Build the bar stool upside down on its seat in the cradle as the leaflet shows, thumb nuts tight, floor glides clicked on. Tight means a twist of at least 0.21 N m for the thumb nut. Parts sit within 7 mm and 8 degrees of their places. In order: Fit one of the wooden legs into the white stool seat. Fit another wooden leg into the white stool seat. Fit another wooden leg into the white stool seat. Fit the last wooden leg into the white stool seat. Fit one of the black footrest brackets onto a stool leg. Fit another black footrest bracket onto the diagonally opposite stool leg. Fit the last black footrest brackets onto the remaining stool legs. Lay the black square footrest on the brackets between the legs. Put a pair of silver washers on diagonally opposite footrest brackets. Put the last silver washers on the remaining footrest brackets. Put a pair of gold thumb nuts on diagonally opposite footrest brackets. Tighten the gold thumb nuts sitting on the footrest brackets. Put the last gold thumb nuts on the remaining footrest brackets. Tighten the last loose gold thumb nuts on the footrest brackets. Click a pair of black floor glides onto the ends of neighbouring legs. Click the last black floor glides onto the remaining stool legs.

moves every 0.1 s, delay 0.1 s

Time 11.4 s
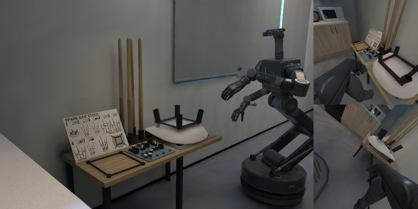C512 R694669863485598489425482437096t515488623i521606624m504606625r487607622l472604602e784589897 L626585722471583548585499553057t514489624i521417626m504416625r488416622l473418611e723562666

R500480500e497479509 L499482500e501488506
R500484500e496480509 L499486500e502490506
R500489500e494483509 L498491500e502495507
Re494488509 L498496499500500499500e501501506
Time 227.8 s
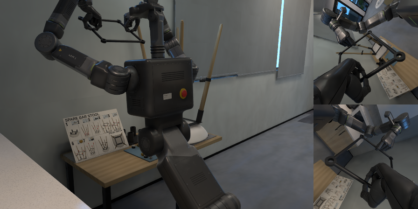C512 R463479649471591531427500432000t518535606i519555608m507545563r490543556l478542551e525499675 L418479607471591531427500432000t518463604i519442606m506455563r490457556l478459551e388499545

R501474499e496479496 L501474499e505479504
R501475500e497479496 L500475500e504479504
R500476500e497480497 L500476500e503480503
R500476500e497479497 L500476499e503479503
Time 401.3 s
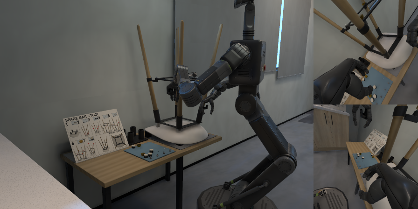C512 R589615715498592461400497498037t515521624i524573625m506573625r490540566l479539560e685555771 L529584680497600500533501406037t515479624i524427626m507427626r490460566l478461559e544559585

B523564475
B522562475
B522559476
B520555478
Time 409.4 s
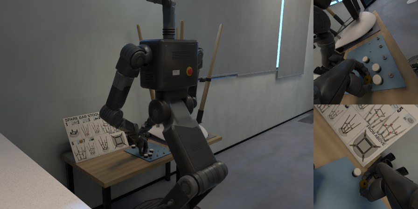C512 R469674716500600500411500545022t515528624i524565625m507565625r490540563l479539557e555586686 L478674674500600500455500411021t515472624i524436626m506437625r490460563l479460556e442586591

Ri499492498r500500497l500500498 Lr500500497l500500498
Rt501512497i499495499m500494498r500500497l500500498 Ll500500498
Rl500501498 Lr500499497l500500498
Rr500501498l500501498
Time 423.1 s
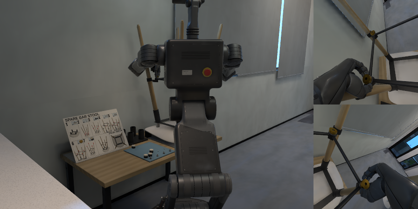C512 R588556779504600499526500597027t514527624i524567625m507569625r491540563l479539557e616541695 L501556781496600500484499401027t516474624i523432625m506432625r490460564l479460557e471532689

R501499499498441501500 L501499500502441500500t500501500
R501499499499448501500t501502500i500498500m500496500r499500503l500500503 L501499500502448501500t499498500i501504500m500503500r500500503l500501503
R500498500500469501500t501506499i499498500m500497499r499500502 L500498499501469501500t499495499i500502499m500502499r500500502l500501502
R499498499500496501500t502517495i499493498m499492497r500501499l501500500 L499499498500496501500t500485496i499507498m500507497r500499499l500500499
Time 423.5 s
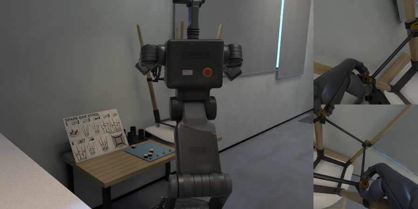C512 R588556779504600500454502589026t515526624i524567625m507568625r490540565l478539558e625540693 L502556782497600500555502417025t516473624i524433625m506433625r490460565l479461559e482530691

R498498498501525500500t502525492i498489497m499489496r500500497l501500497 L498499498499525501500t502477492i499509497m500511495r500500497
R498498498502546500500i499489497r500500497 L497499498498546500500t502479493i499509498r500500497l501499497
R498498498502556500500t503521493m500488496r500500497l501500498e483502504 L498498498498556500500r500500497
R499498499502558500500t503519494m500488496r500500497l501501498 L498498498498557499500t500482494r500500497l501499498
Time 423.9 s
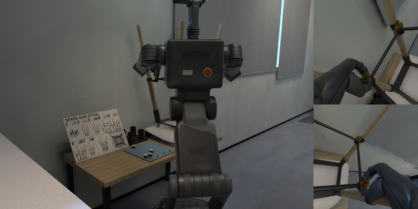C512 R588556779503600500491501600021t514531623i524565625m506567625r490540562l479539556e624542693 L502556781496600499520500402020t517469623i524435624m506433624r490460562l479460556e478532690

R500498500502555499500t503516495i499492498m500491497l500500498 L499499499499556499500t499483495i499507498m499510497r500500497l500500498
R499499499502550499500t503512497i499495499m500494498r500500498 L500498499499551499500t499487497i499505499m499508498e497482503
R500499499501533499500t501505499i499498499m500498499r500501500l500500501 L500498499500533499500t500495499i500502500m500503500r500500501l500500501
R500498498500512499500t499500500i500501500m499500500r500500501 L500498499500511500500t500500499i500499500m501499500
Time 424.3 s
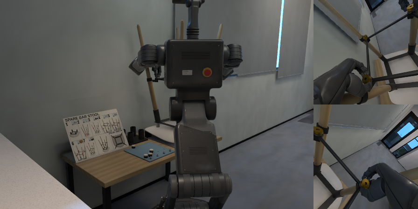C512 R588556779503600500559498581022t514530624i524565625m507567625r490540560l479539554e612539696 L502556781496600500450498414021t517470624i523435625m506433625r490460559l479460554e472530689

R501498498499484500500t500499500i500501500m500501500 L501499499501484500500t500501499m501499499
R501499498498461500500t500499500i500502500m500501500 L501499498501461500500t499501500i500499500m500498499
R502499498498448500500t500498500i500502500m500502500 L500499498502448500500t500501500i500498500m500498499
R502499498498443500500i500502500 L501498499502444500500t500501500
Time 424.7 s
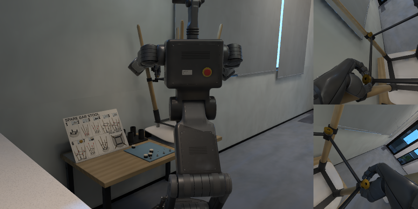C512 R588556779504600499533499594026t514527624i524568625m506569625r490540561l479540555e615540695 L502556781497600500477499403025t517472624i524433625m507431625r490460561l479460555e471531689

R501499499498441501500 L501499499502442500500
R501499500498443501500t501501500m500498500r500500505l500499504 L501498499502443500500t498501501m500500501r500500505l500501504
R500498500500460501500t502502500m500499500 L500499499502460501500t498499501i500503500m500503501
R499498500501484501500t502512497i499495499m500494498r500501502l500500502 L500498499501484501500
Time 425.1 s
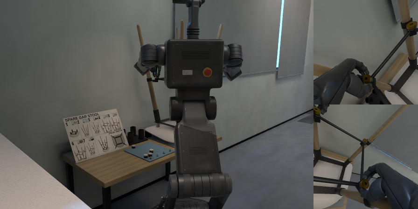C512 R588556779504600499458503590028t514527624i524569625m506570625r490540564l479539558e625540693 L502556781497600500552502415028t516473624i524431625m507430625r490460564l479461558e480531691

R499498499501514501500t503524492i498489497m500489496r500501498l501501498 L499499498499514501500t500497499i499500500m500501500
R498498498501539500500t503529488i498486496m500486494r500500497 L499499498498539500500t502482494i499506498m499507497r500500498l500500499
R497498498502553500500t503525490m500487495r500500497l501500497 L498500498498553500500t503471489i499512496m499513494r500500497l501500497
R498498498502557500500t504524491r500500497l500500498 L498499498498558499500t501476491
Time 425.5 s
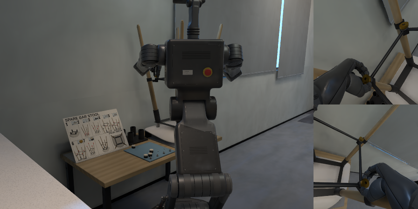C512 R588556779504600499483501599021t514532623i524568625m506568625r490540563l479540557e625541693 L502556781496600500527501404021t517469623i523434624m506432625r490460565l478461558e479531690

R499498499502556500500t504522492i498487497r500500497l500500498e470492509 L499498499498556499500t500478492r500500497l501499497
R499498499502553499500t504520493i498489497m499489496r500500497l500500498 L499498499499553499500t499480493m500512496r500500497
R500498499502541499500t502510497i499495499m499495498r500500499l500500499 L500498500500541499500t499489497i499505499m500506498r500500499l500500499
R500498499501521499500t500501500i500500499m501500500r500500502l500500501 L500497499500522499500t500499500i500499500m500499500r500500502l500501501
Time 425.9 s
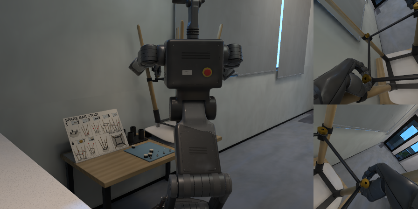C512 R588556779503600500555498584022t514531623i524567625m506568625r491540559l479540554e614539695 L502556781496600500454498411020t517468623i524435624m506433624r490460561l479460555e471531689

R501498499499495499500t499500500i500501500m501501500r500500502 L501498499500495499500t500501500i500499500r500500502
R501499498498469500500t500499500i500502500m500502500 L501498498501469500500i500498500m500498500l500500501
R501499498498452500500t500499499i500502500m500502500 L501499498502452500500t500501500
R501498498498444501500 L501499498502445500500
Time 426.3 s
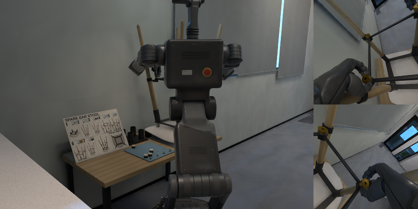C512 R588556779504600499540499591026t514529624i524570625m506570625r491540561l479540555e613539696 L502556781496600500470498405025t517470624i524432625m506429625r491460563l479461556e471531689

R501499499498442501500i500499500 L501499499502442500500
R501499499498442501500i500498500m500499500 L500499500502442501500t500500499
R500499499499452501500t501500502i500497501m500496501r499500505l500499504 L500499500502452501500t498501501i500498501m501504501r500500503l500500503
R500497500500474501500i500497501 L500498499501474501500t498501501
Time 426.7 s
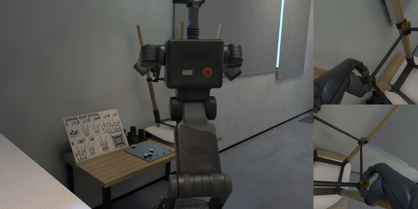C512 R588556778504600499463503593027t514528623i524569625m507570625r491540561l479540555e625541693 L502556782497600500546501411026t517471624i524431625m506430625r491460563l479461557e479532691

R499498499501502501500t501502500i500499500m500498499 L499499498500502500500t499502500m500501500
R498499498501530500500t502519494i499491497m499491496r500501499l501501499 L499499498499530500500t500490497i499506499m500504498r499500499
R498499498502549500500t503527489i498487495m499487494r500500497l501501497 L498500497498549500500t501484495i499509498m500507497r500500497l501500497e466510492
R498498498502557500500t502521493i498490497m499489496r500500497 L499499498498557500500t501488497m500506498r500500497
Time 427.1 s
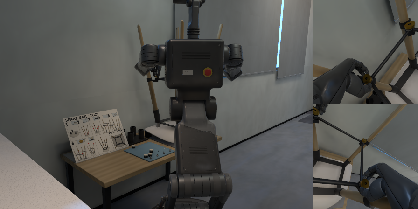C512 R588556779504600499476502597021t515531624i524566625m506568625r490541564l479539558e625540693 L502556782496600500534501406023t516470623i524431625m506433625r490460565l479461559e480531691

R498498499502556500500t502519494m500488496r500500497l501500498e472495508 L499498498498556499500t500489497r500500497
R499498499502555499500t502517494i499491498r500500497l500500498 L500498499498555499500t500487496i499507498m500506498r500500497l500500498
R500498499502548499500t502515495i499493498m500491497l500500498 L501498499499548499500t501485495i499508498m500507497r500500497l500500498e499482504
R500498499501530499500t502512496i499494499m499492498r500501497l500500498 L501498499500530499500t501483495r500500497l500499498
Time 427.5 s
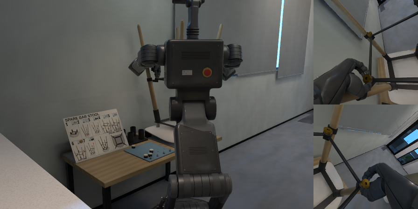C512 R588556779503600500550499587021t515531624i523565625m507568625r490540561l479540555e615540695 L501556781495600499459498409022t516469623i524432625m506433625r490460561l479461555e471531689

Rt502510497i499495499m499493498l500501498 L501497499t501482494i498509498m500508497r500500497l500499498
Rt502509498i500496499r500501497l500501498 Lt501481494r500499497l500499498
Rt501508498m500494498l500501498 Lt501482494l500499498
Rr500501498 Lt501483494l500499498
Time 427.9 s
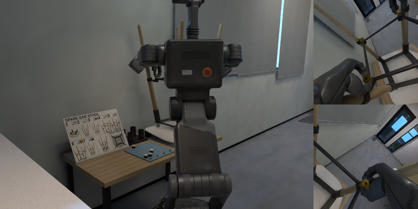C512 R588556779504600500564498577022t515530624i524565625m506567625r490541557l478541552e609537697 L502556782496600500444498417021t516469623i523432625m506434624r490459558l479459553e471527690

Rt501508498i499497499l500501499 Lt501484495i499508498m500507498r499499499
Rt501507498m500495498r500501499 Lt501485495m500506498
R501498498r500501499 Lt500486496r499498499
Lt500487496i499507498
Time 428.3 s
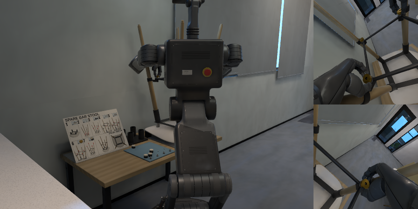C512 R588556779504600500564498577022t515530624i523566625m506567625r490542556l478542551e609537697 L502556782496600500444498417022t516469623i524432625m506433625r490458556l478459551e471528690

Rt501510497i500496499m500494498 Lm500505498
Rt501512497i500495499m500493498
Ri499495499 Lt500487496
Lt500488496i499506498
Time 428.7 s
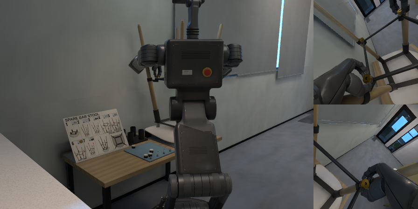C512 R588556779504600500564498577022t515530624i524565625m507567625r490543556l478542551e609537697 L502556782496600500444498417022t515469624i524432625m506433625r490457556l478459551e471528690

Rt500505499i500497500m500496499 Lt500494498i500503499m500503499
Rt500499500i501500500m500500499 L501499498500499500500t501500500i500500501m500500501
R501498499500487500500t500499500i500501500m500501500 L501499498500487500500t500501500i500499500m500499500
R501498499499468500500t500499500i500502500m500502500 L500499498501468500500t500501500i500498500m500498500
R501499498498452500500t500498500i500503500m500502500 L500499498502453500500t500501500e503515498
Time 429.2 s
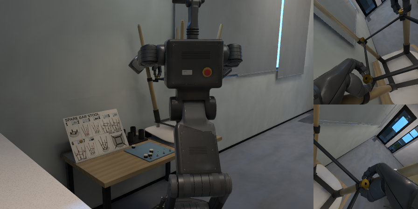C512 R588556779504600500559498581024t515528624i524566625m507569625r490543556l478542551e611538696 L502556782496600500450498414025t515471624i524431625m506432625r490457556l478459551e471528690

R501499498498445501500i500502500m500502500 L502499499502445500500
R502499498498443501500m500501500 L502499499502442500500i500501500
R501499499498442501500 L501499500502442501500i500502500
R500499500499452501500t500502500i500497500m500495500r500497511l501497509 L500498499502452501500i500504500m500504500r501503510l501502509
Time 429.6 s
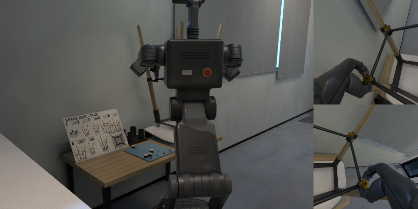C512 R588555778504600499492501600028t515526624i524569625m507571625r490543556l478542551e623541693 L502556781498600500519500402027t515472624i524430625m506431625r490457556l478459551e475532690

R499498500500474501500t501507499i499497500m499496499r500498510l501497508 L500498499501474501500t500502500i500501500m500501500
R499498499501502501500t502519495i499492498m499492497r500499505l501499504 L498499498500502501500t501489497i499504499m500505498r500501506l500501505
R499498498501530500500t502524492i498489497m499490496r500500497l501501498 L498499498499530501500t502476492i498510497m500511495r500499498l500500498
R498498497502548500500t502520493m500491497r500500497 L498499498498548500500t502478493m500510496r500500497
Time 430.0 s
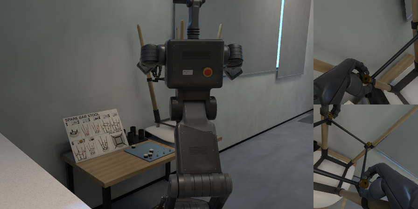C512 R588556779504600500455502589023t515529624i524567625m506567625r490540565l479539558e626539693 L502556782497600500554502416024t515472623i524433625m506433625r490460565l479461559e483530692

R498498498502556500500t502519494i498488497m500490497r500500497l500500498 L498499498498556500500i499510497m499511496r500500497e469503493
R498499499502557500500t503517495i499489497m500491497r500500497l500500498 L499498499498557500500t501478493i499512497r500500497l501499498
R499498500502555500500t502515495i499490497m500492497l500500498e465488511 L500498499499555499500t501476492m500512496l501499498
R500498499502548499500t502510498i499494499m500496499 L500498499499548499500t501482494i499510497m500509497
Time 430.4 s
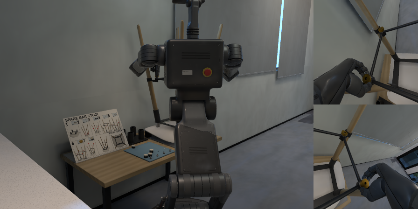C512 R588556779503600500524500597022t514530624i524566625m506567625r490540560l479540555e619541694 L502556781496600499486499401021t516470623i523433625m505434624r490460561l479460556e472532689

R501498499501529499500t501503500i499499500m500499500r500500501l500500501 L500498499500529499500t500495498i500503499m500503499r500500501l500501501
R500499498500506499500t500500499i500501500m500501500 L502498499500506499500t500501500i500499500m500499500
R501499498499480500500t500499500i500502500m500501500 L502498498501480500500t500501500i500498500m500498500
R501499498498460500500i500502500m500501500 L501499498501460501500t500501500m500498500
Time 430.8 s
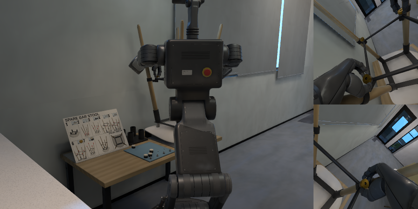C512 R588556779503600500562498578024t514529624i524568626m506568625r491540560l479540555e610538697 L501556782497600500447498416024t516471624i524432625m506433625r491460561l479461555e472528690

R502498498498448500500t500498500i500502500m500502500 L501499498502448500500
R501499498498443500500 L501499499502443500500
R501499499498442501500t500498500r500500501 L501499500502442501500
R500499500498445501500t501501500i500497500m500498500r500500506l500499505 L500498500502444501500t499500501m501501501r500500505l500500504
